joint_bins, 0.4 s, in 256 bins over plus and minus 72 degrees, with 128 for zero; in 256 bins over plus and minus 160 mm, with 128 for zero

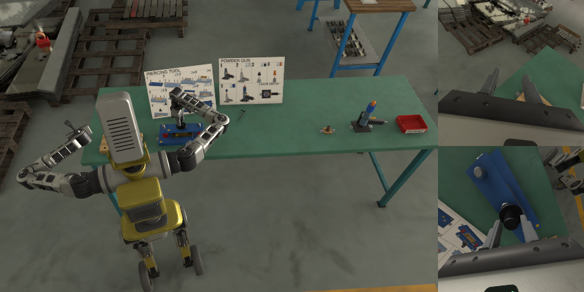R joints 75 52 -69 95 -99 100 165, 472 -275 155, 0 0 -100, -82 57 0, 40. L joints 65 59 -64 133 25 -98 -99, 484 278 246, 79 32 -53, 38 -92 0, 48. Torso joints 469. Base. Camera -785 -128 1518, 59 -18 -79, -30 -95 -1

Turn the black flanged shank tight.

136 129 132 129 134 138 129 138 128 128 128 128 128 128 128 111 128 128 128 128
